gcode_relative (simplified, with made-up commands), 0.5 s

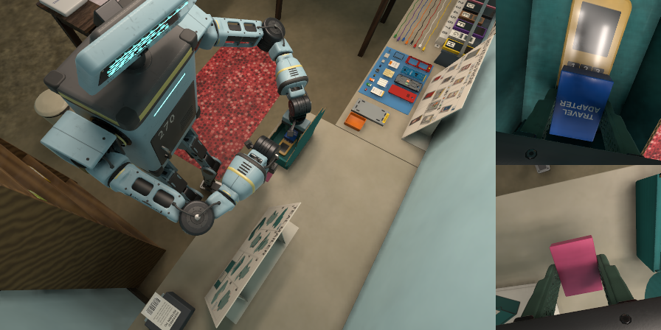R 417 24 117, 0 0 -100, 11 99 0, 44. L 442 290 31, 0 0 -100, -99 17 0, 49. Base. Camera 560 -356 1120, -20 35 -92, 90 44 -3

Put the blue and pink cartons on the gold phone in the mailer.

T1 G91 G1 X0.0 Y0.0 Z0.0 A0.0 B0.0 C0.0 S34.5
T2 G91 G1 X0.2 Y0.2 Z25.5 A0.0 B0.0 C0.0 S64.1
